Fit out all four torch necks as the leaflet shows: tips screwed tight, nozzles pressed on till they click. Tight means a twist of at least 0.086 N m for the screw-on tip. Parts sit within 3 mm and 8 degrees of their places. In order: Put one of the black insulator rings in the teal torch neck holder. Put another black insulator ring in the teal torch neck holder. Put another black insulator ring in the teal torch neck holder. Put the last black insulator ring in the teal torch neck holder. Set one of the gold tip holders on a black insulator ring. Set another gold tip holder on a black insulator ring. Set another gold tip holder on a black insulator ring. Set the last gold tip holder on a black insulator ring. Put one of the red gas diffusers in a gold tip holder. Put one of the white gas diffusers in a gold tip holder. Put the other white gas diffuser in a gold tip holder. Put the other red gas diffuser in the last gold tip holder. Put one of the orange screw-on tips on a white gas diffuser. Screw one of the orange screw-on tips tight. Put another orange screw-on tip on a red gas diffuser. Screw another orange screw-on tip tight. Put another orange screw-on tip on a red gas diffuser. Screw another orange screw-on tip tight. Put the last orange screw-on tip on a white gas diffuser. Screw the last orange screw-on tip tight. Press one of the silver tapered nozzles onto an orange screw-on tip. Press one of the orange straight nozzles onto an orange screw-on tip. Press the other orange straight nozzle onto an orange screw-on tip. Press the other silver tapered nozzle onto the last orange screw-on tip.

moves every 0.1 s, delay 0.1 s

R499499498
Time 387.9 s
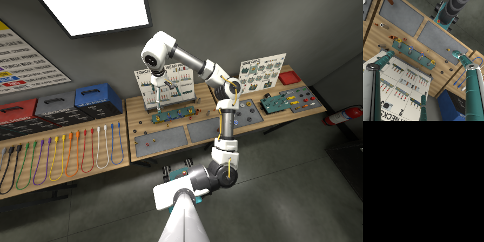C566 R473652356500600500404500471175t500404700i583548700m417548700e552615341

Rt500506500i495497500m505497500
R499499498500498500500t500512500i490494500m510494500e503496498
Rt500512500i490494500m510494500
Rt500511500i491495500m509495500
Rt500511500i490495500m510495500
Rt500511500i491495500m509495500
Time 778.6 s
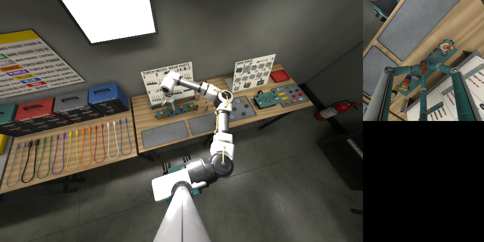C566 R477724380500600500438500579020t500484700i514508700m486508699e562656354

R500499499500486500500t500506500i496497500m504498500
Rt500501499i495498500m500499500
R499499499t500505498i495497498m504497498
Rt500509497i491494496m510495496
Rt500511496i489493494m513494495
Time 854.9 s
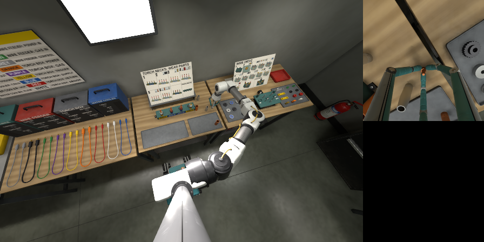C566 R576765408500600500566500425012t500488699i511506699m489506699e607670327

R499488498t500501500i499500500m501499500
R496475497500494500500t500506498i494497497m507496497
R491462495500483500500t500510496i489494495m512493495
R483453492500468500500t500507497i491494496m510495496
R473452487500453499500t500506498
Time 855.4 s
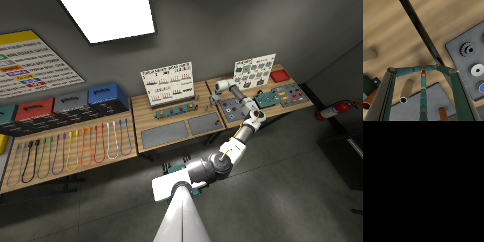C566 R573755407500600500577500436009t500490698i510506699m490506699e609666326

R467455485500443499500m509494497
R463460484500438500500i491495497
R464465484500436500500t500507498i490495496m510494496
R464468485499436500500t500509497i488494496m512493495
R464471485499435500500t500510497i487493495m513493495e494491507
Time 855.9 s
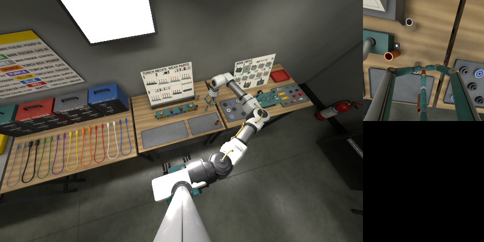C566 R561740402500600501600500509009t500490699i510506699m490506699e609662327

R464472485499436500500
R465473485500436500500
R464474485500436500500
R462475485500435500500
R460475485499435500500
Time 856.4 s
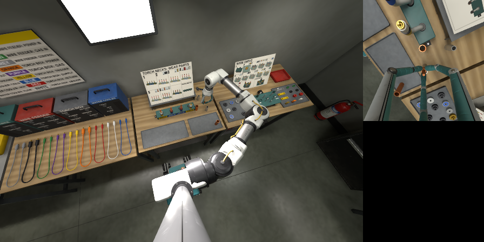C566 R546729396500600501552500585009t500490699i510506699m490506699e605658331

R458476485499437500500
R455476485499438500500
R454479487500444500500e478493517
R455485490500452500500
R463493494500464500500
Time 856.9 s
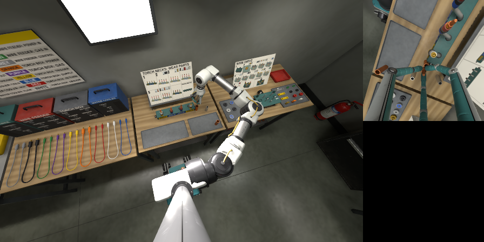C566 R528720391500600500466500594009t500490699i510506699m490506699e597656338

R474500499500476500500
R486503502500487500500
R494503501500494500500
hold
Rt500509497m514492494
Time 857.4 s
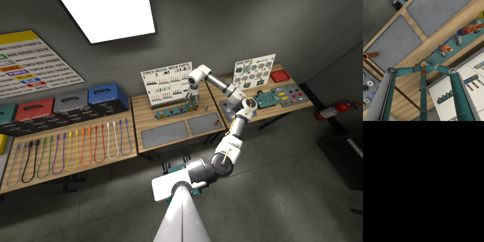C566 R520720391500600500441500581009t500490699i510506699m490506699e592657341

hold
hold
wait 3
R499502499502500500500
R499505498503500500500
R499508498503500500500
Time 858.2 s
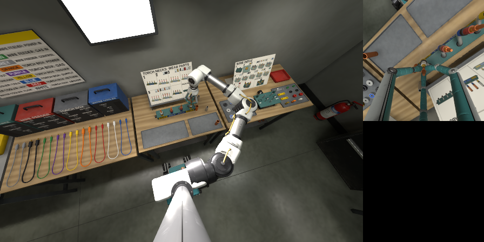C566 R520721391500600501441499581009t500490699i510506699m490506699e593657341

R499508498503500500500
R500507499
R500506498
hold
hold
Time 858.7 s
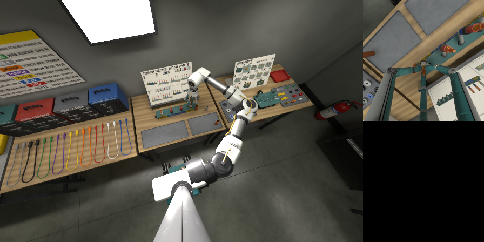C566 R520724391500600504441497581009t500490699i510505699m491506699e594658340

hold
R499500500500515500500
R499500499500532500500
R498501499500550500500
R498501499500560500500i486495495m512492495
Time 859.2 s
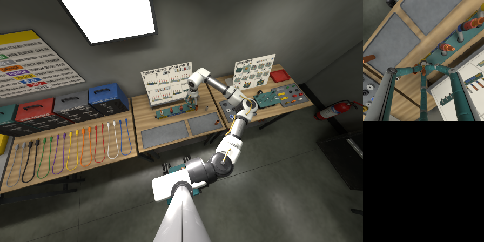C566 R520724392501600504459497591009t500490699i510505699m491506699e593658341

R498500499499566500500
R499500500499569500500
R499500500500570500500e497500502
R499500500500570499500
R499500499500569499500
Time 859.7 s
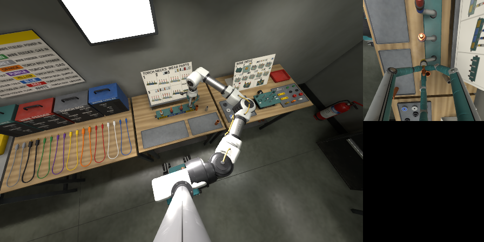C566 R520724391503600501550498587009t500490699i510505699m491506699e591659342

R499501499500569500500
R499501499500569500500
R500500499500570500500
R500500499500570500500
R500500499500569500500
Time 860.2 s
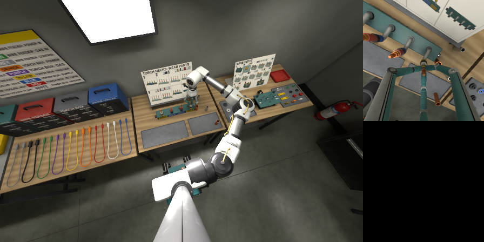C566 R520724391502600498600498495009t500490699i510505699m491506699e591660342

R500500499500569500500
R500501499500569500500
R500501499499570500500e503501498
R500500499499570500500
R500500499499570500500t501509497i486496496m512491495
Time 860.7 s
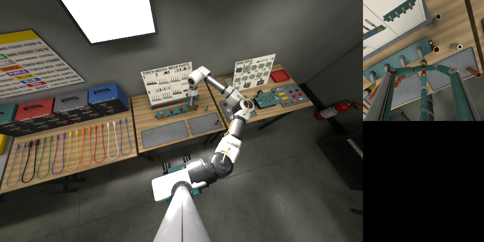C566 R520724392499600497551498414009t500490699i510505699m491506699e592661342

R500501498500569499500
R500501498500569499500
R499501498500569500500t501509497i486494495
R499500498500570500500
R499500498500570500500
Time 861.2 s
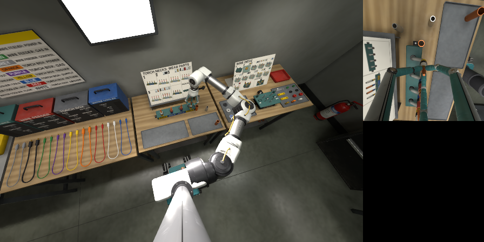C566 R520724392497600499455498411009t500490699i510506699m491506699e593662340

R499500498500569500500
R499501498500569500500e505500497
R499501498500569500500
R499500498500568500500
R498500499500563500500
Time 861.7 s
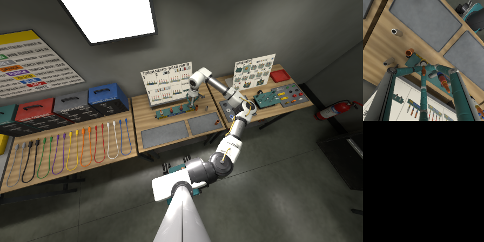C566 R520724392497600502402498479009t500490699i510506699m491506699e594662340

R498500499500554500500t501507497i489496496m509493496
R499500499500538500500t500502499i496499499m503498499
R499501499500522500500t500499500i500501500m499500500
Rt500499500i501501500m499501500
Rt500499500i501501500m498501500
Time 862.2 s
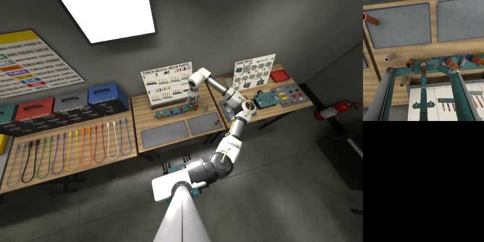C566 R520724392499600503408498539012t500488699i512506699m490507699e594663340

Rt500498500i502501500m498501500
Rt500497500i502502500m498501500
hold
Rt500498500m498501500
R499498498500492500500
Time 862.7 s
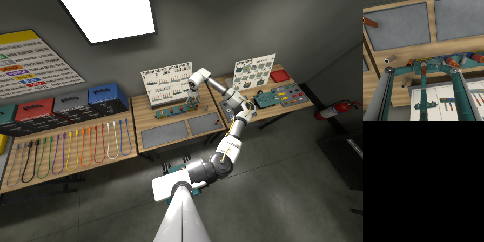C566 R520725392499600503408498540018t500485699i514508699m487508699e594663340

R499498498500477500500t500499500
R499498499501460499500
R499498499501445498500m499500500
R499499499501437498500
R499499499500433498500
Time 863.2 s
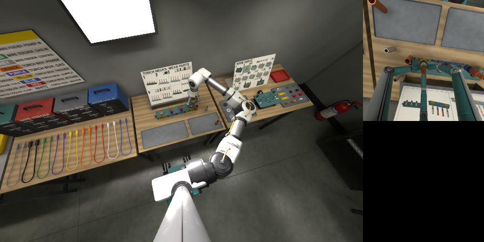C566 R520724392499600503400499494020t500484699i514508699m486509699e594662340

R499499499500432498500
R499498499500431498500e499496501
R499498498500431498500
R499497499500431498500
R499498498500432498500
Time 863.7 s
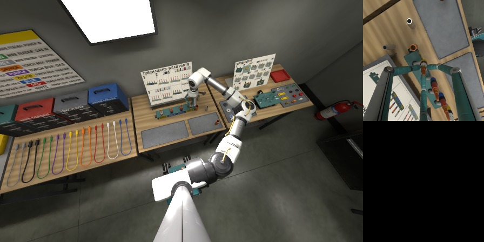C566 R520725391499600501459501409020t500484699i514508699m485509699e593661340

R499498499500432499500
R499499499500431499500
R499498499499431499500
R499498499500431499500
R499498499500432499500e501495500
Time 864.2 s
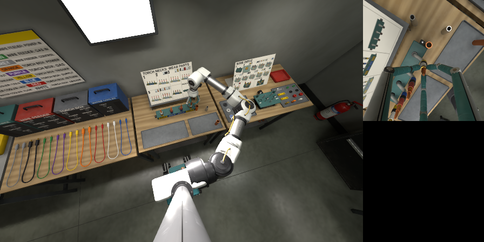C566 R520724391500600500554500416020t500484699i514508699m485509699e592661341

R500499498500432500500
R500499498500431500500
R499499498500431500500
R499499499500431500500
R499498499500431500500
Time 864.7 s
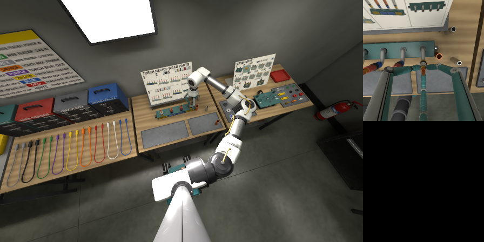C566 R520724391500600500599500489020t500484699i514508699m485509699e592659341

R499498499500431500500
R499498498500431500500
R499499498500432500500
R499499498500432500500
R500499499500432500500e502497499
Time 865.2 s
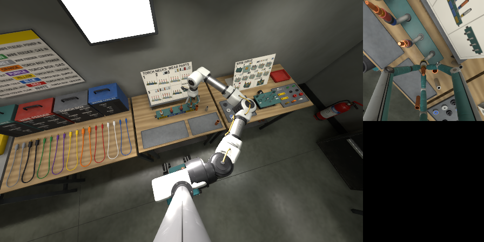C566 R520724391500600500563500577020t500484699i514508699m485509699e593659341

R500499499500435500500
R500498499500441500500
R499498499500454500500t500503500i496498500m503498500
R499499498500471500500
R499499498500486500500t500503500i496498500m503498500
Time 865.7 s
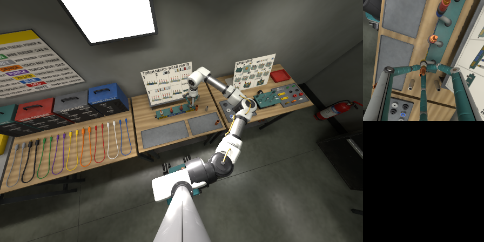C566 R520724391500600500481500598015t500486699i511507699m488507699e593658341

Rt500503500i496497500m503498500
Rt500503500i496497500m503498500
Rt500499501i501500500m503498501
Rt500502499i495497497m504498498
Rt500507497i490494495m509495496
R499499499500502500500
R499499499500515500500
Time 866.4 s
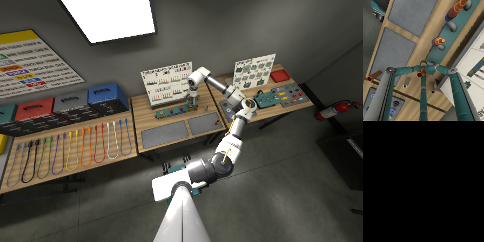C566 R520724391500600500478500597009t500489698i509506699m490506699e593658341

R499498499500531500500
R499498499500549500500m508495497
R499498499500560499500i490495497
R499498498500566499500
R499499498500568500500t500507498i489494496m509494496e500500500
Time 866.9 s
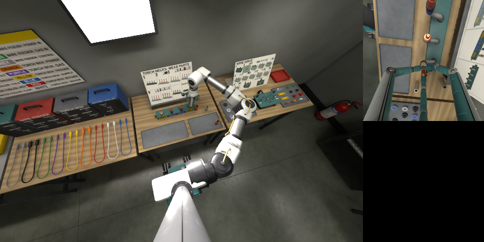C566 R520724391500600499533500594009t500489698i509505699m490506699e592659341

R499499498501569500500t500508498i487493495m511493496
R500498498501569500500t500508497i486492494m512492495
R499498499500569500500
R499499499500569500500
R499499499500569500500i485493494
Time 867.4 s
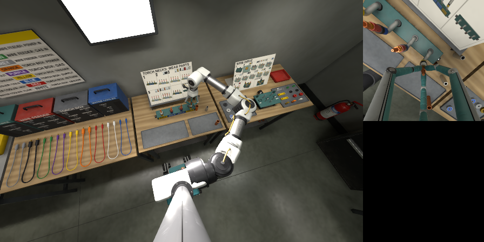C566 R520724391500600500599500514009t500489698i509505699m491506699e592659341

R499499498500569500500
R499498498500569500500
R499498498500569500500e500500500
R499498499500569500500
R499498499500569499500
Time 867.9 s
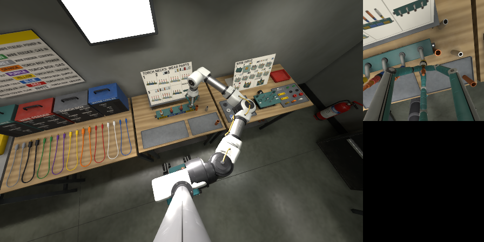C566 R520724391500600500573500431009t500489698i509506699m491506699e592660341

R499499499500569500500
R499499499500569500500
R499498499500570500500
R499498499500570500500
R499498499500569499500
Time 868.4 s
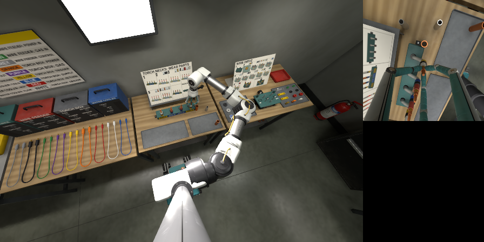C566 R520724391500600500471500404009t500489698i509506699m491506699e592661341

R499499499500569499500e500500500
R499499499500569500500
R499498499500569500500
R499498499500569500500
R499499499500568500500
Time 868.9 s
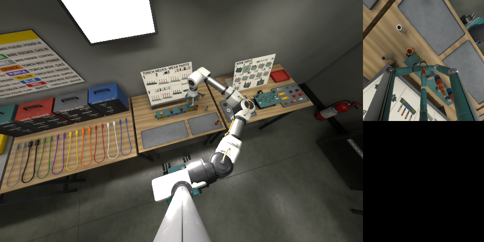C566 R520724391500600500404500472009t500489698i509505699m491506699e592662341

R499499499500563500500
R499498499500554500500t500506499i489495496m509495497
R499498499500537500500t500502500i496498499m503498499
R499499499500521500500t500500499i501500500m499500500
Rt500499499i501501500m499501500
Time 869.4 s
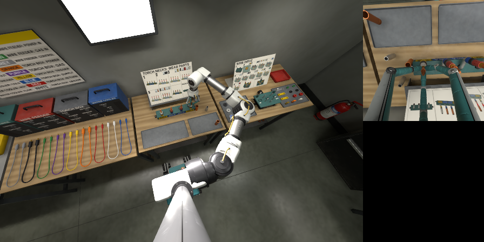C566 R520724391500600500408500540011t500487699i510505699m490506699e592663341

Rt500499500i501502500m498501500
Rt500498500i501502500m498501500
hold
Ri501501500m498501500
Rt500500501i502501500m498501500
R500498498500492499500t500499501i502501500
R500498498500477499500i502501500
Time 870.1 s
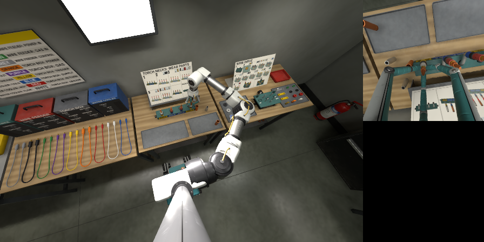C566 R520725391500600500409500541018t500485699i513508700m486508699e592663341

R499498499500459500500t500499500m499500500
R499499499500445500500t500499500e502496499
R499499499500436500500
R500498498501433500500
R499498499500431500500
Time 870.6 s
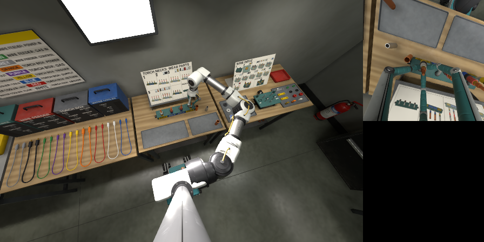C566 R520725391500600500403500477021t500483699i514509700m485508699e592662341

R499499499500431500500
R499499499500431500500
R499499498500431500500
R500498498501431500500
R500498498500430500500
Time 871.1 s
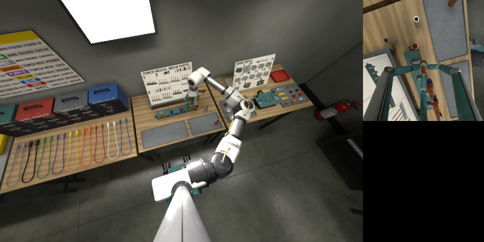C566 R520725391500600500466500406021t500483699i514509700m485508699e592661341

R499499499500430500500
R499499499500430500500e501496500
R499499499500431500500
R500498499500431500500
R499498498500431500500
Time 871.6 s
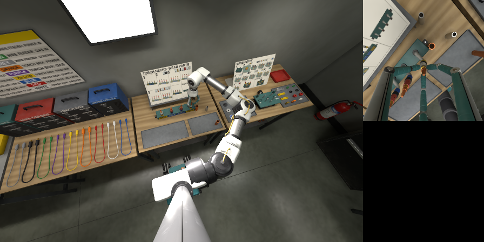C566 R520725391500600500569499428021t500483699i514509700m485508699e592660341

R499498498500431501500
R499499498500431501500
R500499499500431500500
R499499499500430500500
R499499499500430500500
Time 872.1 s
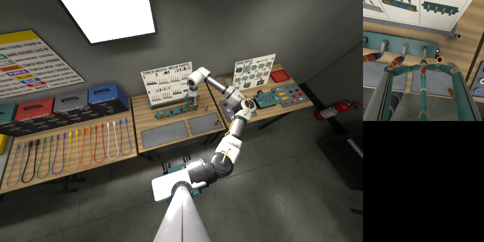C566 R520725391500600500600500509021t500483699i514509700m485508699e592660341

R499498498500431500500
R500498498500431500500e502497499
R500498498500431500500
R499499499500431500500
R499499499500434501500
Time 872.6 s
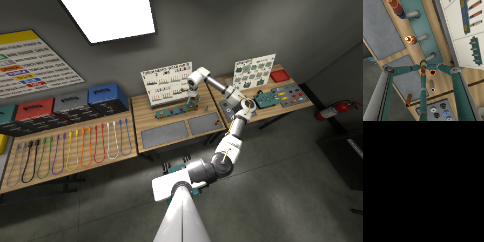C566 R520725391500600500536500593021t500483699i514509700m485508699e592659341

R499499499500440500500
R499498499500454500500t500504500i496497500m504498500
R499498499500471500500
R499498499500486500500t500504500i496497500m504498500
Rt500504500i495497500m504498500
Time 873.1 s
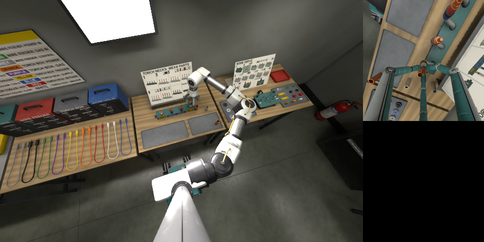C566 R520725391500600500477500597013t500487699i511506700m489506699e592659341

Rt500499500m504498500
Rt500502499i496498498m503498499
Rt500507498i492495496m508496497
Rt500511496i487492494m513493494
R499499498500503500500t500511496i486492494m514493494
R499499498500516500500
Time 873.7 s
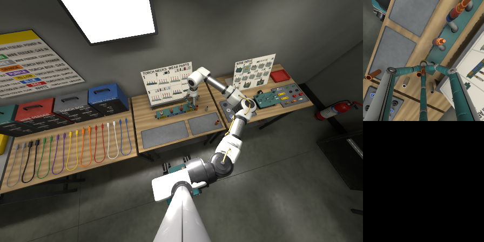C566 R520725391500600500475500597009t500489699i509505699m491505699e592659341

R499499499500532500500t500509497i486492494
R499498499500549500500m513492494e502499499
R499499499500560500500
R499498498501566500500
R499499498500568500500
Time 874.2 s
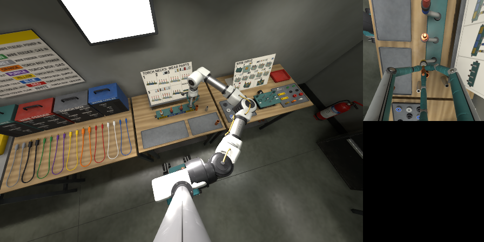C566 R520724391500600500540500591009t500489699i509505699m491506699e593658341

R499499498500569500500i485494495
R499499499500569500500
R499498499500569499500
R499499499500569499500
R499499499500570500500e500500500
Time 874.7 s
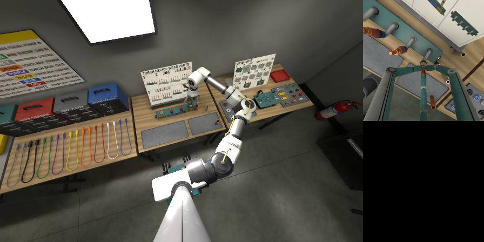C566 R520724391500600500599500516009t500489699i509505700m491506699e592660341

R499499498500570500500
R499498498501570500500
R499499498500569500500
R499499499500569500500
R499499499500569500500
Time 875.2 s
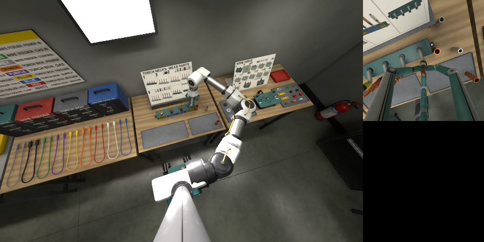C566 R520725391500600500558500419009t500489699i509505700m491506699e592660341

R499499499500570500500
R499499499500570500500
R499499499500569500500e500500500
R499499499500569500500
R499498499500569499500
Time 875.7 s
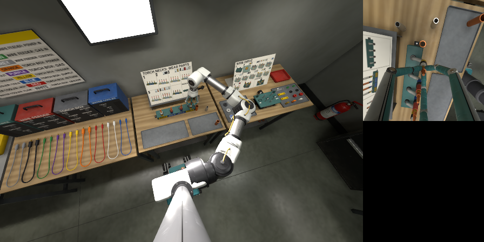C566 R520725391500600500463500407009t500489699i509505700m491506699e592661341

R499499499500570500500
R499499499500570500500
R499499499500570500500i485494494m512491495
R499499499500569500500
R499499499500568500500
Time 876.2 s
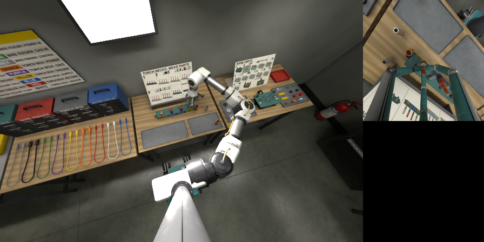C566 R520725391500600500404500472009t500489699i509505700m491506699e592662341

R499498499500562500500
R499498499500554500500t500507498i488496496m509494497e500500500
R499499499500537500500t500502499i496499499m503498499
R499499499500521500500t500499500i501500500m499500500
R499499499500509500500t500499500i501501500m499501500
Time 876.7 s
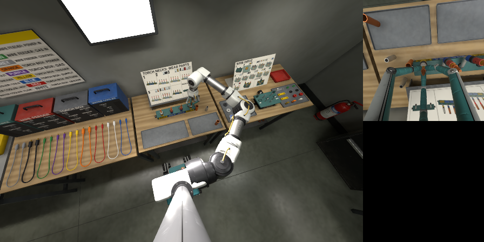C566 R520725391500600500408500540011t500488699i510505700m490506699e592662341

Rt500499500i501501500m499501500
Rt500498500i502501500m498501500
Rt500497500i502502500m497501500
hold
Rt500499500i502502500m498501500
